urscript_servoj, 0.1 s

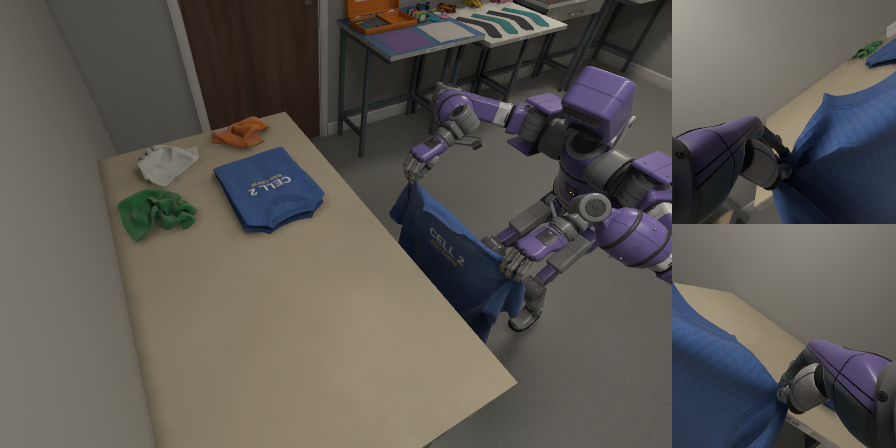R joints 133 58 -75 120 -127 78 -118, 600 -193 937, 31 1 -95, 95 0 31, 0, tips 16 47 121, 19 58 126, 3 54 124, -13 50 122. L joints 131 58 -72 120 53 -79 61, 600 194 938, 31 0 -95, -95 0 -31, 0, tips 16 -47 121, 24 -58 126, 4 -54 124, -13 -49 121. Torso joints 220. Base. Camera 1259 479 1697, -34 -59 -73, -88 48 2
servoj([2.3215, 1.0187, -1.3053, 2.0928, -2.2108, 1.3589, -2.0585]) # right
rq_move(255) # right
set_thumb([0.016, 0.047, 0.121]) # right
set_index([0.019, 0.058, 0.126]) # right
set_middle([0.003, 0.054, 0.124]) # right
set_ring([-0.013, 0.050, 0.122]) # right
servoj([2.2818, 1.0148, -1.2566, 2.0954, 0.9182, -1.3817, 1.0656]) # left
rq_move(255) # left
set_thumb([0.016, -0.047, 0.121]) # left
set_index([0.024, -0.058, 0.126]) # left
set_middle([0.004, -0.054, 0.124]) # left
set_ring([-0.013, -0.049, 0.121]) # left
set_torso([0.220])
set_base([0.000, 0.000, 0.0000])

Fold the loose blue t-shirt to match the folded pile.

servoj([2.3211, 1.0179, -1.3057, 2.0906, -2.2111, 1.3582, -2.0597]) # right
set_thumb([0.020, 0.075, 0.104]) # right
set_index([0.020, 0.034, 0.115]) # right
set_middle([0.005, 0.045, 0.119]) # right
set_ring([-0.012, 0.050, 0.122]) # right
servoj([2.2814, 1.0140, -1.2569, 2.0932, 0.9180, -1.3810, 1.0644]) # left
set_thumb([0.020, -0.075, 0.104]) # left
set_index([0.019, -0.033, 0.114]) # left
set_middle([0.005, -0.045, 0.120]) # left
set_base([0.008, 0.000, 0.0000])
